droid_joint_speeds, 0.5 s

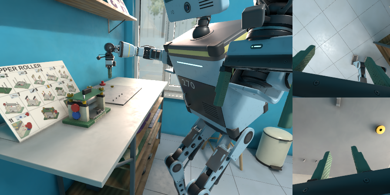R joints 115 93 -80 90 -90 95 15, 387 -633 136, 0 0 -100, -32 -95 0, 44. L joints 142 85 -79 132 103 -110 48, 350 394 267, 19 8 -98, 1 -100 -8, 110. Torso joints 379. Base. Camera 633 557 370, -40 -86 -32, -91 41 4

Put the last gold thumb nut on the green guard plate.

[-0.13, 0.01, 0.03, -0.64, -0.02, -0.11, -1.32, 0.60, 0.00, 0.00, 0.00, 0.00, 0.00, 0.00, 0.00, 0.00, 0.000, 0.000, 0.000, 0.000]
